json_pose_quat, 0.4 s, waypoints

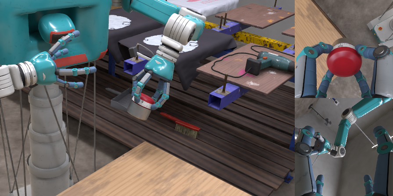R 398 -86 254, 1 100 7, 0 -7 100, 126, tips 0 -72 123, 72 0 123, 0 72 123, -72 0 123. L 518 53 152, 0 -49 -87, -97 -20 11, 54, tips 0 35 122, 34 0 123, 0 -33 123, -33 0 123. Camera 1265 -572 654, -68 58 -45, 62 78 7
{"right": {"position": [0.398, -0.086, 0.254], "rotation": [0.004, 0.003, 0.682, 0.731], "gripper": 0.126, "thumb": [0.000, -0.072, 0.123], "index": [0.072, 0.000, 0.123], "middle": [0.000, 0.072, 0.123], "ring": [-0.072, 0.000, 0.123]}, "left": {"position": [0.518, 0.053, 0.152], "rotation": [0.197, 0.760, -0.599, 0.155], "gripper": 0.054, "thumb": [0.000, 0.035, 0.122], "index": [0.034, 0.000, 0.123], "middle": [0.000, -0.033, 0.123], "ring": [-0.033, 0.000, 0.123]}}

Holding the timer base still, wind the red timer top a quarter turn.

{"right": {"position": [0.398, -0.086, 0.255], "thumb": [0.000, -0.073, 0.123], "middle": [0.000, 0.073, 0.124], "ring": [-0.072, 0.000, 0.124]}, "left": {"position": [0.545, 0.042, 0.103], "rotation": [0.058, 0.783, -0.617, 0.046], "gripper": 0.040, "thumb": [0.000, 0.009, 0.112], "index": [-0.008, 0.000, 0.098], "middle": [0.000, 0.009, 0.098], "ring": [0.009, 0.000, 0.098]}}
